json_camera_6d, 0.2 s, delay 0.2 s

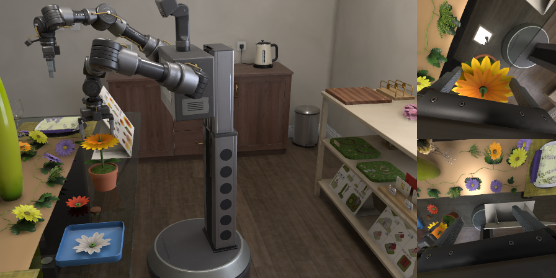R -705 -303 1872, 1 93 37, -28 -35 89, 110. L -459 -15 1716, 1 93 37, 91 -16 39, 108. Base. Camera 833, -1 -93 -37
{"right": {"position": [-0.705, -0.303, 1.872], "rotation": [-0.960, 0.115, -0.256, -0.280, -0.350, 0.894], "gripper": 0.110}, "left": {"position": [-0.459, -0.015, 1.716], "rotation": [-0.424, -0.329, 0.844, 0.905, -0.161, 0.393], "gripper": 0.108}, "base": [0.000, 0.000, 0.000]}

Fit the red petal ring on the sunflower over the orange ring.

{"right": {"position": [-0.705, -0.303, 1.872], "rotation": [-0.960, 0.114, -0.256, -0.280, -0.350, 0.894], "gripper": 0.110}, "left": {"position": [-0.458, -0.033, 1.709], "rotation": [-0.426, -0.329, 0.843, 0.905, -0.164, 0.394], "gripper": 0.108}, "base": [0.000, 0.000, 0.000]}
